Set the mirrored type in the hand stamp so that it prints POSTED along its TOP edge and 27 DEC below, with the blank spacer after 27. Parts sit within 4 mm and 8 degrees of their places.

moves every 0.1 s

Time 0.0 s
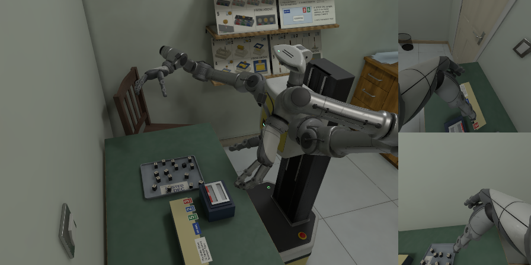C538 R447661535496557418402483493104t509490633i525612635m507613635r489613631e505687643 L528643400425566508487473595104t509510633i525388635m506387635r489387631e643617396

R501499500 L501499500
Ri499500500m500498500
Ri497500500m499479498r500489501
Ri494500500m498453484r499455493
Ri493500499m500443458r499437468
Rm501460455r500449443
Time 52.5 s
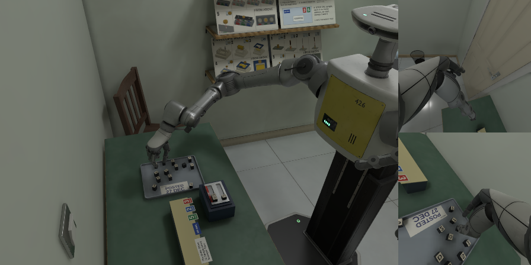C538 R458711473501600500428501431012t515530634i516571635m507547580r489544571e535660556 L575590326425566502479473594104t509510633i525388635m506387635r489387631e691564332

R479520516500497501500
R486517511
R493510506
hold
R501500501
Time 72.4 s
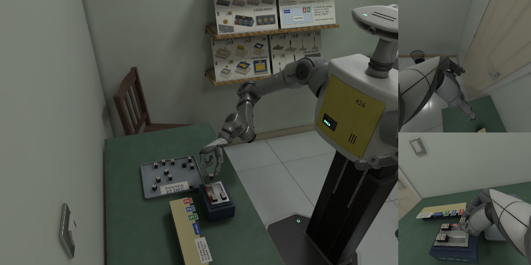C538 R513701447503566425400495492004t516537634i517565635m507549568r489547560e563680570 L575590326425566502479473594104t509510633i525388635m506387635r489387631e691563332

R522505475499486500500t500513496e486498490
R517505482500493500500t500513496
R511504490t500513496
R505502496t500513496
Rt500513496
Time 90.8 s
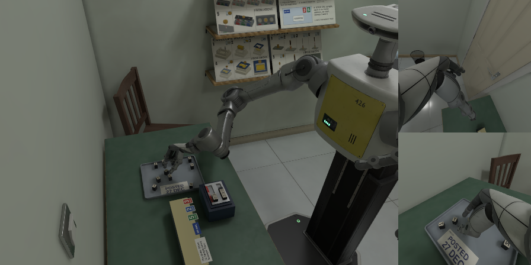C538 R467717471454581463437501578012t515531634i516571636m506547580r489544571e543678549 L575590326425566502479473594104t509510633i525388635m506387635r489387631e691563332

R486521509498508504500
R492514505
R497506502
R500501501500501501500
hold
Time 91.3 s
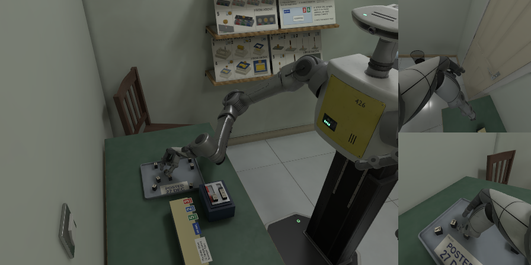C538 R464722472450579464441500581012t515531634i516571636m506547580r489544571e545682547 L575590326425566502479473594104t509510633i525388635m506387635r489387631e691563332

hold
R494500496e494497494
R486501491e490497487
R484505489e491500484
R488511491e495503485
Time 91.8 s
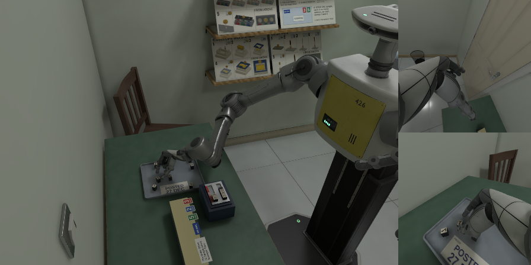C538 R458724469451579464441500581012t515531634i516571636m506547580r489544571e542681543 L575590326425566502479473594104t509510633i525388635m506387635r489387631e691563332

R493512495
R498510499
R501505501
hold
hold
Rt500504500i500496500
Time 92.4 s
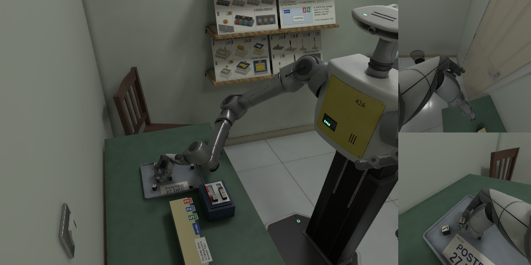C538 R457728468450579464442500581012t515531634i516571636m506547580r489544571e542683540 L575590326425566502479473594104t509510633i525388635m506387635r489387631e691563332

Rt501506500i500494500
Ri501494500
Rt501505500i501494500
Rt500502499i500496499
Rt501508498i501491497m500500498r500500498
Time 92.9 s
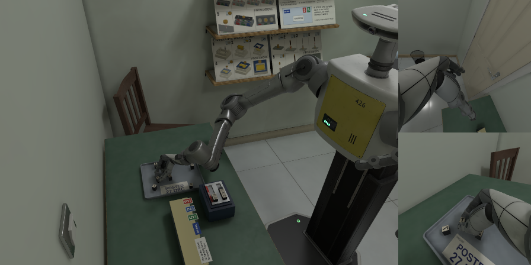C538 R457728468450579464442500581005t516535635i517565636m506547580r489544571e542683540 L575590326425566502479473594104t509510633i525388635m506387635r489387631e691563332

Rt501513496i502487495m501500496r500500497
Rt501515495i502487495r500500497
Rt502516495i502486496m500500497r500500497
Rt501516495m500500497r500500497
Rt501515495i502485495m500500497r500500497
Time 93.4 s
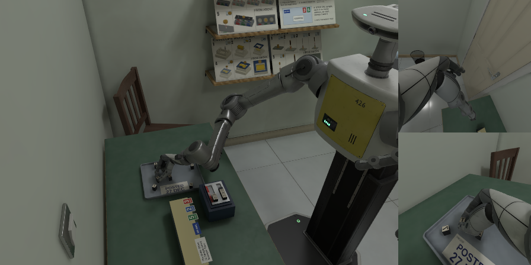C538 R457728468450579464442500581003t516536634i517564636m507548575r489544567e542683540 L575590326425566502479473594104t509510633i525388635m506387635r489387631e691563332

Rt501515495m500500497r500500497
Rt501515495m500500497r500501497
R501494501t501514496m500500497r500501497
R501483501t501514496m500500497r500501497
R503469499500496500500t501515496m500500497r500501498e494488509
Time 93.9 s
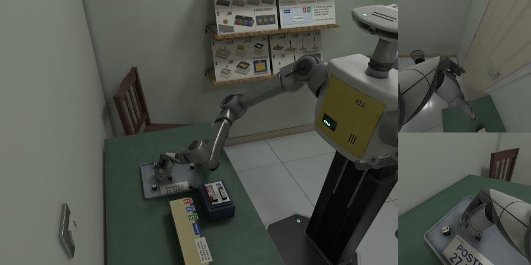C538 R457725468450579464441500581004t516536634i517564636m507548571r489545562e542682541 L575590326425566502479473594104t509510633i525388635m506387635r489387631e691563332

R508458496499491500500t501515495m500501497e492481517
R517456491499484500500t501515495i502486495r499502499e494478524
R527460486499479499500t501515495e498479526
R535468481499474499500t501515495e501480527
R540477477499471499500t501515496e503481526
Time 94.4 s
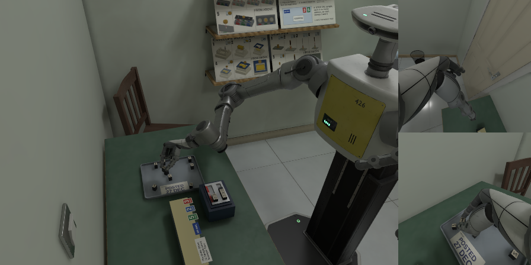C538 R466707463461579453424501565004t516536634i517564636m507549568r488547560e540672552 L575590326425566502479473594104t509510633i525388635m506387635r489387631e691564332

R543485475499469499500t501515496e503481524
R544490474499468498500t501515496
R545494473499468498500t501515495
R545496473500468498500t501515495
R545499473500470498500t501515495e496486506
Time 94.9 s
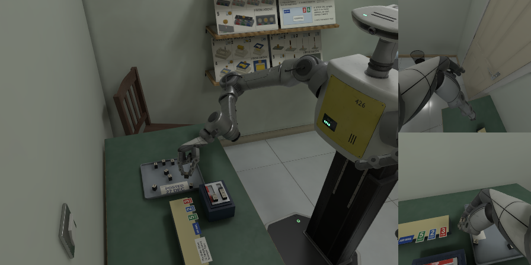C538 R489701449492579439401503517004t516536634i517564636m507549568r488547560e541664562 L575590326425566502479473594104t509510633i525388635m506387635r489387631e691564332

R544501473499474498500t501515495e494489501
R541504475499479498500t501514495
R535505478500484499500t501514495
R528505483500489499500t501515495
R521505488t501515495
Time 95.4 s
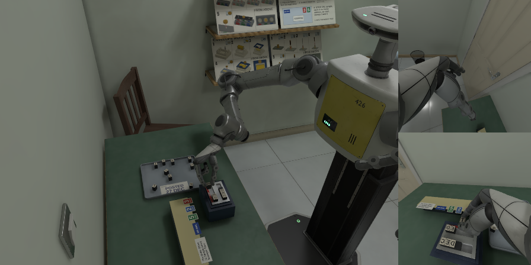C538 R511703436517579442403505478004t516536634i517564636m507549568r488547560e539663560 L575590326425566502479473594104t509510633i525388635m506387635r489387631e691564332

R514504493t501515496
Rt501515496
Rt501515495
Rt501515495
Rt501515495
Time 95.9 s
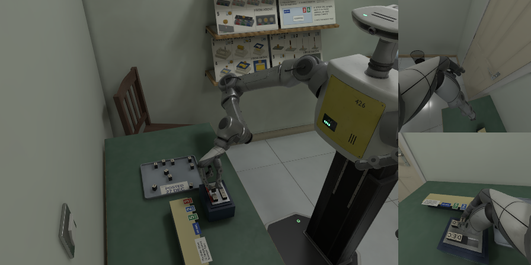C538 R514704434518579442403505477004t516536634i517564636m507549568r488547560e539666558 L575590326425566502479473594104t509510633i525388635m506387635r489387631e691564332

R500500501500499498500t501514495
R499502501501498496500t501514495
R498504500501498495500t501515495
R498505500501499495500t501515496
R499505500501499495500t501515496
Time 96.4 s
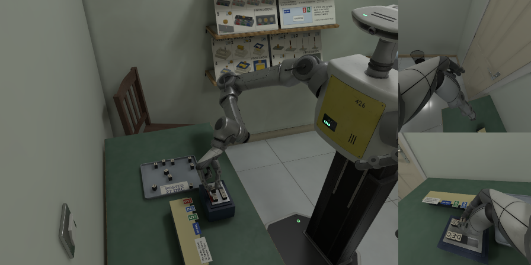C538 R514706434525579443404512475004t516536634i517564636m507549568r488547560e538663558 L575590326425566502479473594104t509510633i525388635m506387635r489387631e691564332

R500505499t501515495
R501504499501500498500t501515495
R501504500t501515495
Rt501514496
R500501501t501514496
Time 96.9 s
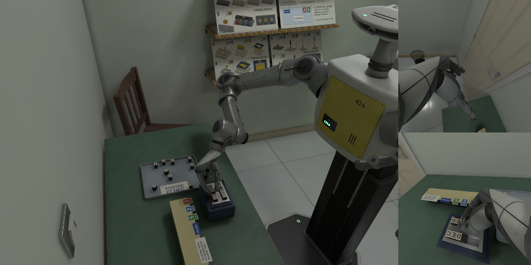C538 R514708434528578444405516475004t516536634i517564636m507549568r488547560e537663557 L575590326425566502479473594104t509510633i525388635m506387635r489387631e691564332

R500500501t501515496
R499500500t501515495
R499501500499500502500t501515495
R501501500498500505500t501515495
R504503502498500508500t501515495e509511502
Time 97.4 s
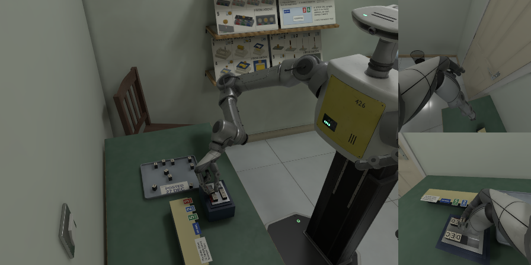C538 R513709433525578443404513474004t516536634i517564636m507549568r488547560e538665557 L575590326425566502479473594104t509510633i525388635m506387635r489387631e691564332

R505504502498500509500t501515495
R505504502498500508500t501515495
R504504501498500506500t501515495
R503502501498500504500t501515495
Rt501515495
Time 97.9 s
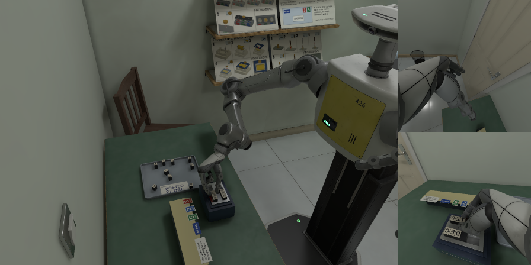C538 R514711434516579441403500474004t516536634i517564636m507549568r488547560e543671558 L575590326425566502479473594104t509510633i525388635m506387635r489387631e691563332

R501500501t501515495
Rt501515496
Rt501514496
Rt501507498i501493498
Rt500500499i500501500
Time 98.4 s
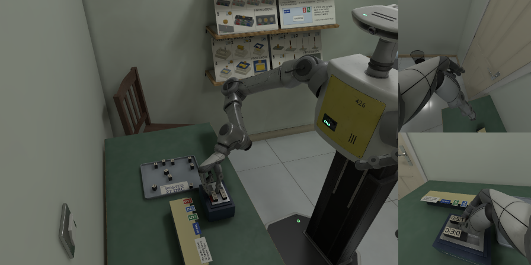C538 R514711434516579441403500474004t516536634i517564636m507549568r488547560e544671558 L575590326425566502479473594104t509510633i525388635m506387635r489387631e691563332

hold
Rt500499500
Ri500500499
Rt500499500i500501500
Rt499495500i499505500m500500501
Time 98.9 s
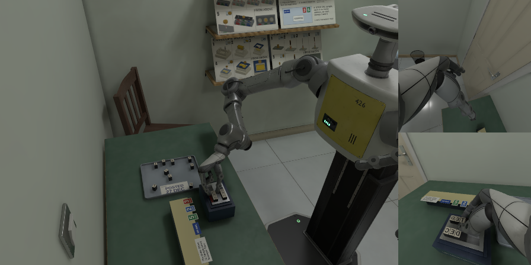C538 R514711434516579441403500474007t516534634i517567636m507549568r488547560e543671558 L575590326425566502479473594104t509510633i525388635m506387635r489387631e691563332

Ri499505500m500500502r500498505
Rt499494500m500498507r500499505
Rt499494501i500501500m500499505r501499506
Rt499494501i500499500m499499507r501499505
R500499500t499494501m499500506r500499505
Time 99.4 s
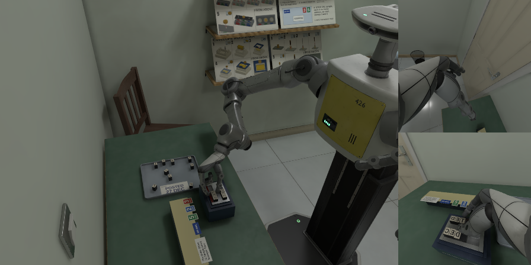C538 R514711434516579441403500474011t516532634i516572636m507547574r489545567e543671558 L575590326425566502479473594104t509510633i525388635m506387635r489387631e691563332

R500496500t499494501m500500506r500498504
R500490500t499494501m500500502
R499482503500501500500t499495501i500500499m500500501
R496475508500503500500t500498500m500500501
R489476520499508500500t501503500i500501500e499483513
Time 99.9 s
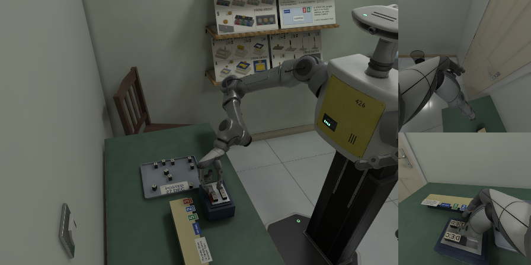C538 R513704435515579441403500476017t514526635i516570635m507547580r489543571e542667559 L575590326425566502479473594104t509510633i525388635m506387635r489387631e691563332

R481483534498516500500e509488520
R475491544498524500500t501504500
R473498547498529500500
R472503546498533500500e520517509
R472507545497536501500e517522500
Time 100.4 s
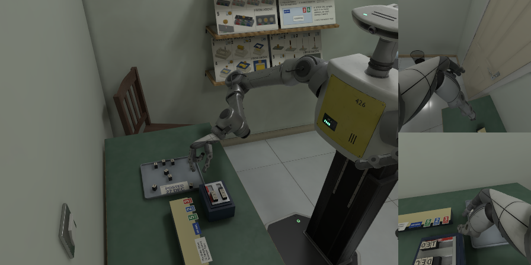C538 R499700455489577437402501517012t515530635i516571635m507547580r489543571e549667569 L575590326425566502479473594104t509510633i525388635m506387635r489387631e691563332

R473510543497538502500e515527493
R473512542498539502500e511530485
R474514541498538502500e509531480
R474518541499538502500e507530476
R473521540499536503500
